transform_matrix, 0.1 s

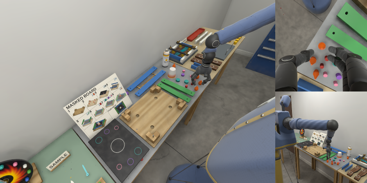R 541 -438 970, -1 -1 -100, 76 65 -1, 43, tips 0 -34 176, 15 32 178, -15 32 178. Base. Camera 194 416 1773, 56 -37 -74, -61 -79 -7
matrix: -0.649 0.761 -0.008 0.541 0.761 0.648 -0.012 -0.438 -0.004 -0.014 -1.000 0.970; gripper: 0.043; thumb: 0.000 -0.034 0.176; index: 0.015 0.032 0.178; middle: -0.015 0.032 0.178
base: 0.000 0.000 0.000

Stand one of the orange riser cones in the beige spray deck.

matrix: -0.648 0.761 -0.008 0.541 0.761 0.648 -0.011 -0.437 -0.004 -0.013 -1.000 0.966; thumb: 0.000 -0.033 0.176
